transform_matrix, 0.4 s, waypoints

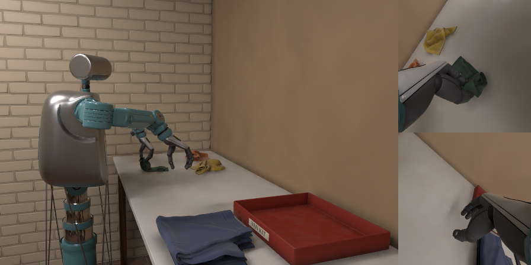R 399 -395 183, 0 0 -100, 98 -21 0, 42, tips 16 19 124, 21 75 125, 4 75 125. L 397 280 68, -30 10 -95, -90 31 31, 5, tips 16 -34 125, 21 -55 126, 5 -54 125. Base. Camera -40 -1695 520, 37 92 -14, 93 -37 1
right matrix: 0.212 0.977 0.004 0.399 0.977 -0.212 -0.004 -0.395 -0.003 0.005 -1.000 0.183; gripper: 0.042; thumb: 0.016 0.019 0.124; index: 0.021 0.075 0.125; middle: 0.004 0.075 0.125
left matrix: -0.322 -0.898 -0.299 0.397 -0.947 0.307 0.098 0.280 0.004 0.315 -0.949 0.068; gripper: 0.005; thumb: 0.016 -0.034 0.125; index: 0.021 -0.055 0.126; middle: 0.005 -0.054 0.125
base: 0.000 0.000 0.000

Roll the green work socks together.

right matrix: 0.212 0.977 0.004 0.399 0.977 -0.212 -0.004 -0.395 -0.003 0.004 -1.000 0.184; thumb: 0.015 0.019 0.124; middle: 0.004 0.076 0.125
left matrix: -0.306 -0.806 -0.506 0.413 -0.952 0.262 0.158 0.275 0.005 0.530 -0.848 0.073; gripper: 0.000; thumb: 0.015 -0.041 0.123; index: 0.021 -0.052 0.124; middle: 0.004 -0.052 0.125
